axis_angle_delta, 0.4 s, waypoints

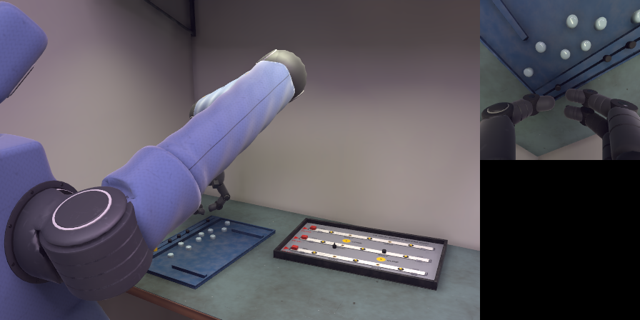R 896 78 53, 12 18 -98, -71 70 5, 15, tips 0 -20 159, 15 18 160, -15 18 160. Base. Camera -411 -719 635, 86 44 -26, 44 -90 -3

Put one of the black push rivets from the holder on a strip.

position: 0.1 0.1 -0.7; rotation: -0.48 0.20 0.86 23.1; thumb: 0.0 0.0 0.0; index: 0.0 0.0 0.0; middle: 0.0 0.0 -0.1
base: 0.0 0.0 0.0
